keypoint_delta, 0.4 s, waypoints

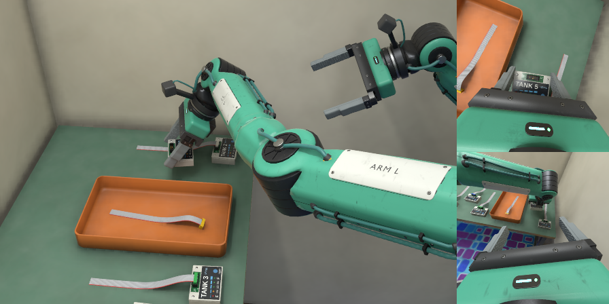R 188 540 861, -90 44 3, -12 -31 94, 110. L -121 724 896, -56 83 -6, -9 0 100, 74. Camera 788, 0 63 78, 100 -1 0

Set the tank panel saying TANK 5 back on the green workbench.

R500500500500500500500500500 L498544502499499489497499509
